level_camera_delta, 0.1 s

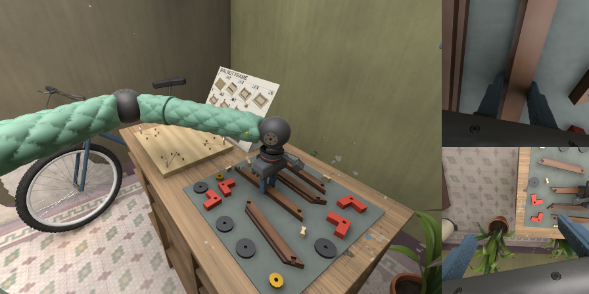R 319 37 247, 0 100 0, -77 0 64, 110. L 139 498 518, 0 100 0, -81 0 -59, 32. Base. Camera 519, -1 54 84, 100 3 0

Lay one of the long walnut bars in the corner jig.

R500500500 L500491501500500500468 B500500500
